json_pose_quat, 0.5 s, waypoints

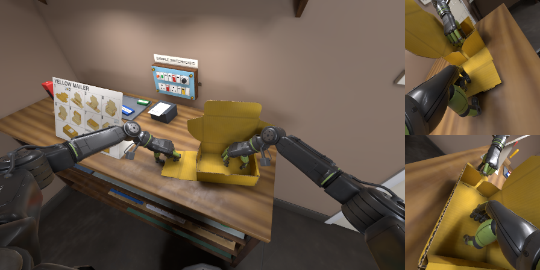R 529 -36 17, 1 0 -100, 8 100 0, 46, tips 15 16 124, 21 78 125, 4 77 125, -13 78 121, -27 80 109. L 501 254 0, 3 -10 -99, -23 97 -11, 24, tips 17 -20 107, 17 -74 108, 6 -43 74, -10 -40 66, -21 -39 60. Base. Head 12 43. Camera 100 18 587, 71 14 -69, 20 -98 0
{"right": {"position": [0.529, -0.036, 0.017], "rotation": [0.006, 0.042, 0.999, 0.001], "gripper": 0.046, "thumb": [0.015, 0.016, 0.124], "index": [0.021, 0.078, 0.125], "middle": [0.004, 0.077, 0.125], "ring": [-0.013, 0.078, 0.121], "little": [-0.027, 0.080, 0.109]}, "left": {"position": [0.501, 0.254, 0.000], "rotation": [0.011, -0.118, 0.991, -0.054], "gripper": 0.024, "thumb": [0.017, -0.020, 0.107], "index": [0.017, -0.074, 0.108], "middle": [0.006, -0.043, 0.074], "ring": [-0.010, -0.040, 0.066], "little": [-0.021, -0.039, 0.060]}, "base": [0.000, 0.000, 0.000], "head": [0.202, 0.759]}

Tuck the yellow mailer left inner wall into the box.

{"right": {"position": [0.528, -0.036, 0.005], "rotation": [0.004, 0.037, 0.999, 0.008], "gripper": 0.033, "thumb": [0.012, 0.024, 0.124], "index": [0.021, 0.076, 0.126]}, "left": {"position": [0.504, 0.222, 0.037], "rotation": [0.013, -0.116, 0.992, -0.054], "gripper": 0.023, "thumb": [0.016, -0.019, 0.107], "middle": [0.007, -0.043, 0.074], "little": [-0.022, -0.039, 0.059]}, "base": [0.000, 0.000, 0.001]}
